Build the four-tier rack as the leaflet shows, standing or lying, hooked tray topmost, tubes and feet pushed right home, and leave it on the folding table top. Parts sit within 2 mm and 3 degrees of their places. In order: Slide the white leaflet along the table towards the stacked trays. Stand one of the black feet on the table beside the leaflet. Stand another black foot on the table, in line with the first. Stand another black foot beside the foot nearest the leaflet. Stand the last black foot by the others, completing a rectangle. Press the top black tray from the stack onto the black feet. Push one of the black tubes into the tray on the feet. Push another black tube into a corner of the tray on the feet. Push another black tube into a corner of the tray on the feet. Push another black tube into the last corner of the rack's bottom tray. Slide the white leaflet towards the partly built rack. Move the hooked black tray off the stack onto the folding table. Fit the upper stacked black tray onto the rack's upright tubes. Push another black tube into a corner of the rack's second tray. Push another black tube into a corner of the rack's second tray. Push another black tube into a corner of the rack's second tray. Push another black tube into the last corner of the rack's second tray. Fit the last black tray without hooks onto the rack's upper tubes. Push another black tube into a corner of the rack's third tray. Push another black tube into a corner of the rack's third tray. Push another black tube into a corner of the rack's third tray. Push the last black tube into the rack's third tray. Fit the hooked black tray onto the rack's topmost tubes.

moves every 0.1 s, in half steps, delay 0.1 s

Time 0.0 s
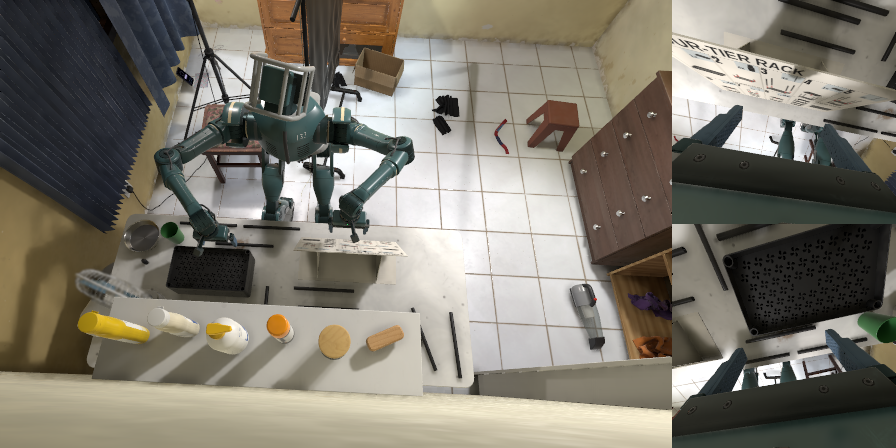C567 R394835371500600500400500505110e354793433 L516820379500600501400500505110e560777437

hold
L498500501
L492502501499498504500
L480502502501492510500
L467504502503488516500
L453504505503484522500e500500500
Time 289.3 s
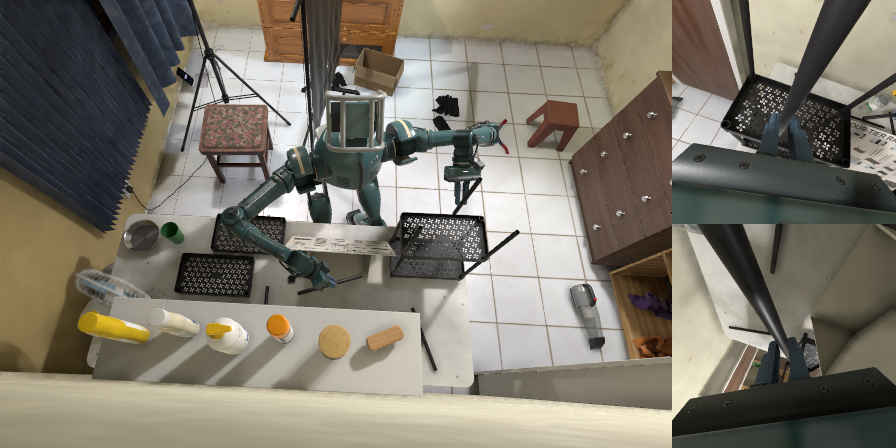C567 R502834335553584487460538583013e414810384 L610789391506565424400500492013e650801473

R506404530478476509500 L459492465
R507404529476476510500e515456499 L459494465
R507408527476474510500 L459496465
R507410529475474508500 L459498465e483476461
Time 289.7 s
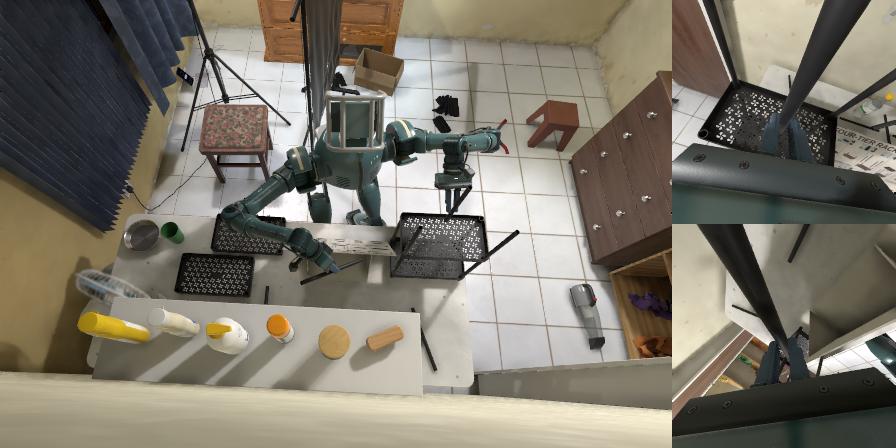C567 R503812341550585481443549566013e417801383 L601787383506565424400500492013e647795462

R506418525477476507500 L460504467
R505430522480478509500 L465506469
R505448515484482508500 L470508474
R503468510487486504500 L479508480
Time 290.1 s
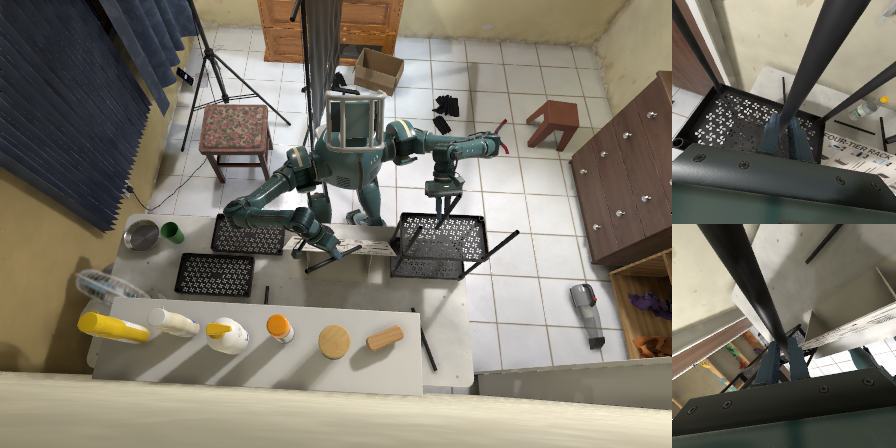C567 R504795347548584475429553546013e421793382 L592788376506565424400500492013e643791453

R501484504490492503500 L486504488
hold
R500500500500500500500 L500500500
hold
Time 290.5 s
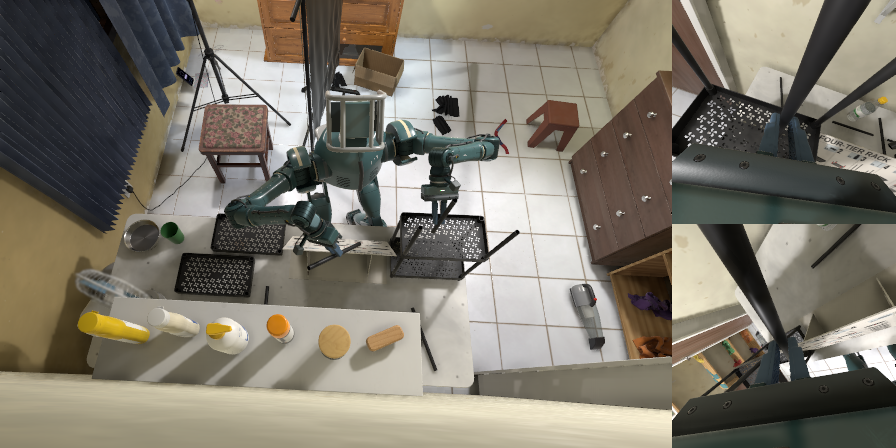C567 R505792348547584473426554539013e423791382 L590789374506565424400500492013e642790450

hold
B500501500
B499503498
B498506496
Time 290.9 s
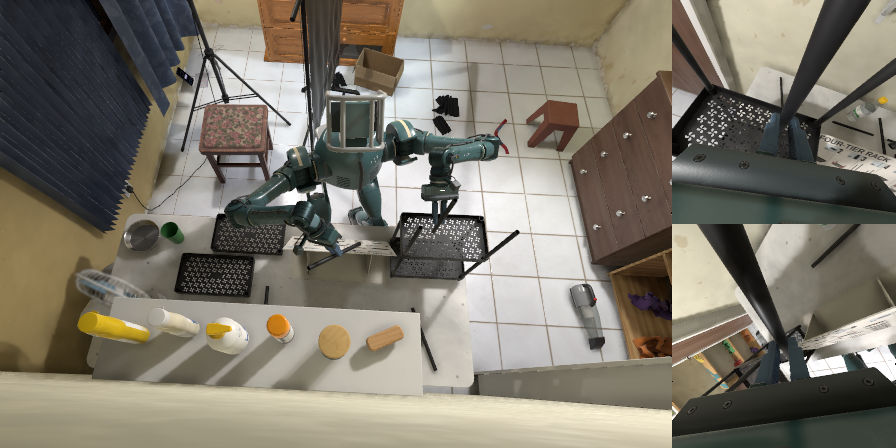C567 R505792348547584473426554540013e423791382 L590789374506565424400500492013e642790450

B497510494
B497514493
B496517491
B495520489
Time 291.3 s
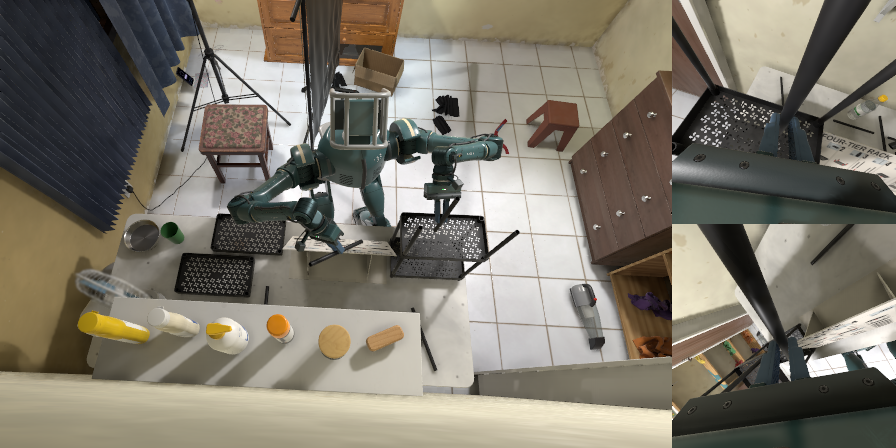C567 R506792351547584472427554541013e425791386 L592789375505565424400500494013e645790450

B494522488
B494525486
B493528485
B493530483
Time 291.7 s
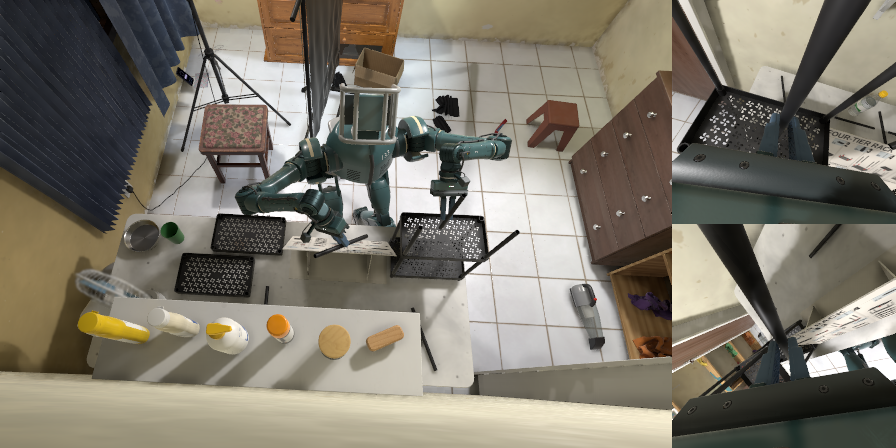C567 R511792357546584471429554544013e430791395 L598789378502565424400500498013e653790451

B492532482
B492534481
B492535481
B491537480
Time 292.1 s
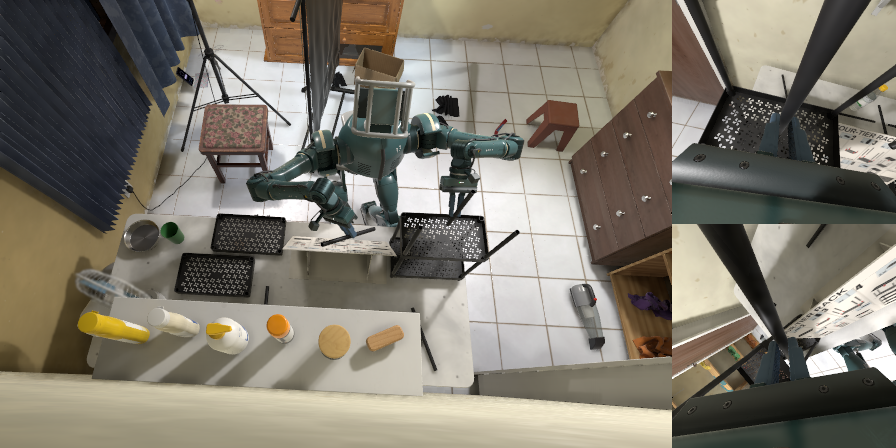C567 R517792365544584468431554548013e439791407 L605789381497564424400500503013e664790451

B491538479
B491538479
B491538479
B491538479
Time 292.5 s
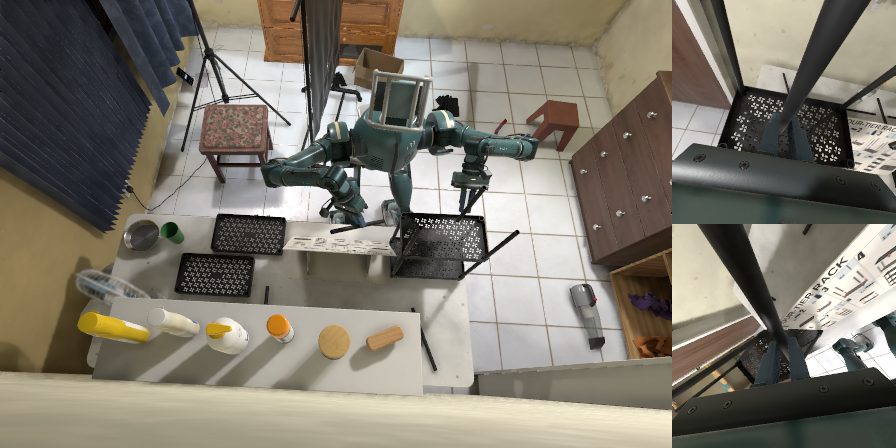C567 R525792374542584465434554552013e449791421 L614789384493564424400500510013e677790450

B491538479
B491538479
B491537479
B491536480
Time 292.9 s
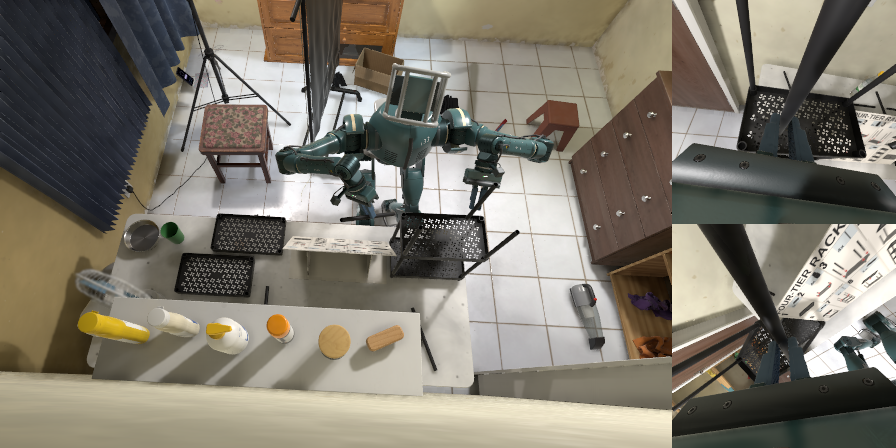C567 R534792383540584463438554556013e461791435 L623789387488565425401500516013e690790449

B491534481
B492532482
B493531483
B493528485
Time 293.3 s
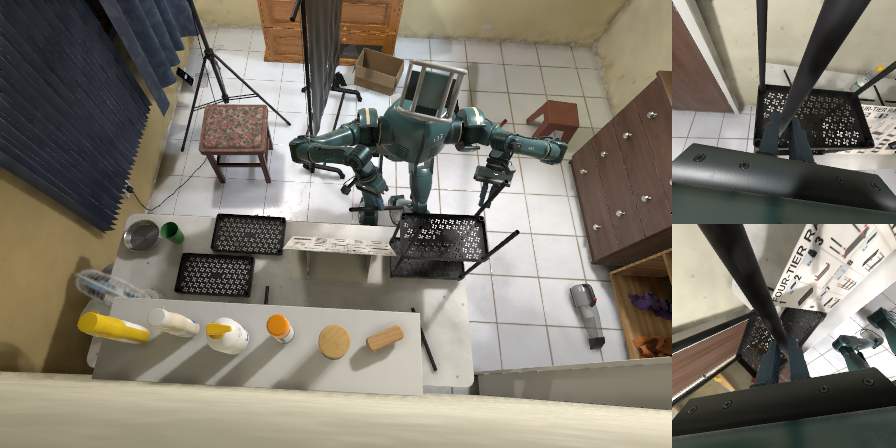C567 R542792390537584460441554560013e473791446 L631789389483564425402500522013e702790447

B493526486
B494523487
B495520488
B496517490
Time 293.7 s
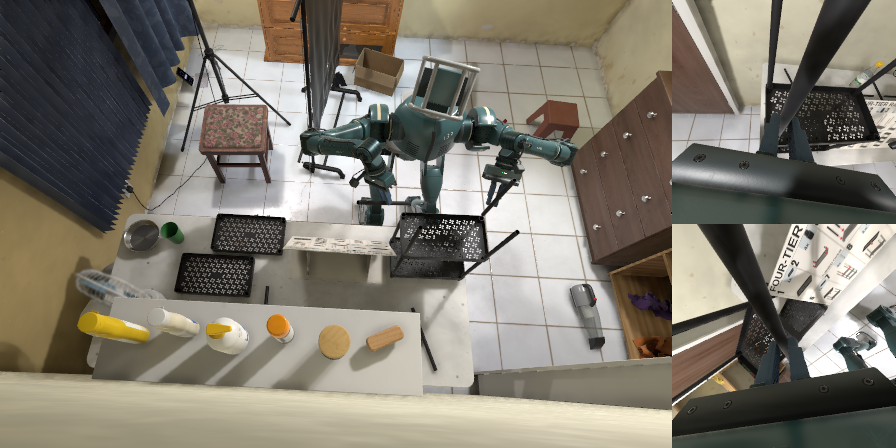C567 R548792395536584459444554562013e482791455 L637789391480564426403500526013e711790445

B497514493
B497511494
B498507496
B499504498
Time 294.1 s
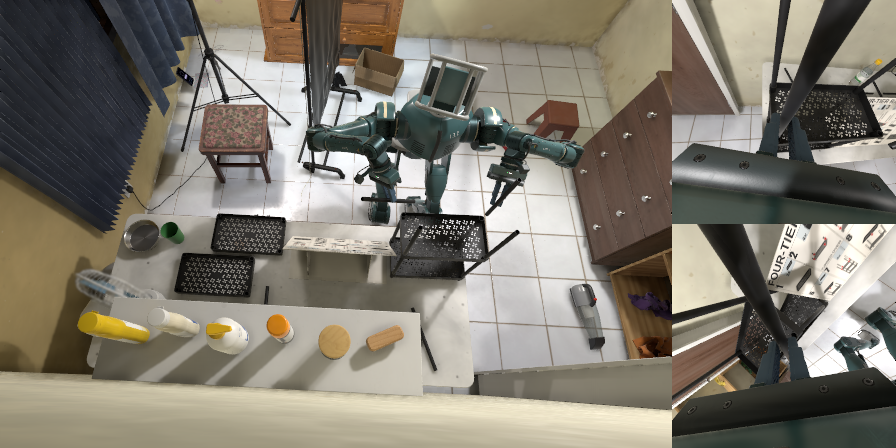C567 R552792397535584458445554564013e487791459 L641789391478564427404500528013e716790443

hold
hold
hold
R502498499496494506500 L498498501
R506494498490488514500 L498494501
